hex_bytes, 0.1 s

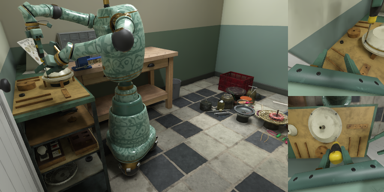R -615 165 1048, 1 100 1, 70 0 -72, 32. L -535 244 883, -87 47 12, 34 41 85, 56. Base. Camera 1237, -2 42 91, 100 5 0

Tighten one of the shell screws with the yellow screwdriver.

8018087FB80A7FF542FFF8008008008008008007E6800800800
